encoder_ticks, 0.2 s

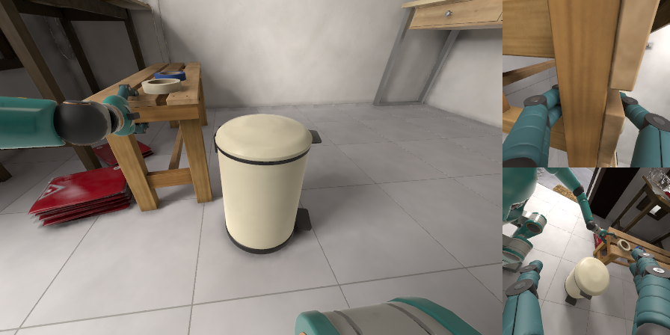R joints 49 80 50 115 135 -95 33, 443 -276 737, 12 82 -55, 90 14 41, 126, tips 0 -75 146, 12 74 147, -12 74 147. L joints 81 60 -59 98 -27 -53 -81, 768 200 388, 97 -5 -23, 23 -2 97, 54, tips 0 51 145, 12 -21 148, -12 -21 149. Torso joints 18. Camera 188 -16 560, 81 -15 -56, -19 -98 0
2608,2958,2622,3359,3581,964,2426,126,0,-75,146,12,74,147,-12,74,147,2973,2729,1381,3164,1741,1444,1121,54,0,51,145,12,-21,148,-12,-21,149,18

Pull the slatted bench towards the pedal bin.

2608,2957,2625,3360,3582,964,2427,126,0,-75,146,12,74,147,-12,74,147,2935,2753,1382,3246,1735,1396,1117,40,0,20,141,12,2,138,-12,4,138,18
